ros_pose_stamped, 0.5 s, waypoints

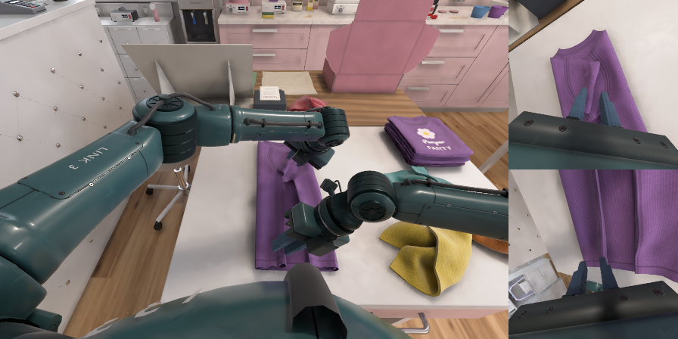R 322 -2 851, -10 54 -84, 16 -82 -55, 23. L 588 -8 858, 45 25 -86, -30 -86 -41, 24. Base. Head 11 46. Camera 108 16 1293, 68 14 -72, 20 -98 0
right_pose: {position: {x: 0.3221, y: -0.0022, z: 0.8510}, orientation: {x: -0.953, y: -0.094, z: 0.026, w: 0.286}}
right_gripper: {position: 0.0235}
left_pose: {position: {x: 0.5885, y: -0.0080, z: 0.8583}, orientation: {x: -0.944, y: 0.196, z: -0.201, w: 0.174}}
left_gripper: {position: 0.0240}
base: {forward: 0.0000, left: 0.0000, turn_left: 0.000}
head: {pan: 0.200, tilt: 0.799}

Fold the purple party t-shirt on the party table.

right_pose: {position: {x: 0.3291, y: 0.0040, z: 0.8835}, orientation: {x: -0.987, y: -0.097, z: 0.009, w: 0.129}}
left_pose: {position: {x: 0.6030, y: -0.0042, z: 0.8853}, orientation: {x: -0.970, y: 0.175, z: -0.164, w: 0.039}}
base: {forward: -0.0001, left: -0.0002, turn_left: 0.000}
